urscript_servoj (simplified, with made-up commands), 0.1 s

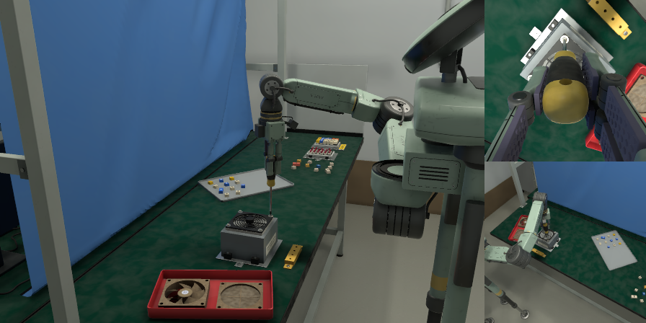R joints 90 112 -71 103 -63 102 160, 599 -240 267, 0 0 -100, -64 77 0, 30. Torso joints 605. Base. Camera 240 1002 712, 32 -89 -31, -94 -34 -2
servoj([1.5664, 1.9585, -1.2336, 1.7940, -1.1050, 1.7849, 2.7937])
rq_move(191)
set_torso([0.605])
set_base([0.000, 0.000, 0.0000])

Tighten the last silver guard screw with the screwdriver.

servoj([1.5670, 1.9609, -1.2367, 1.7993, -1.1089, 1.7816, 2.8021])
rq_move(211)
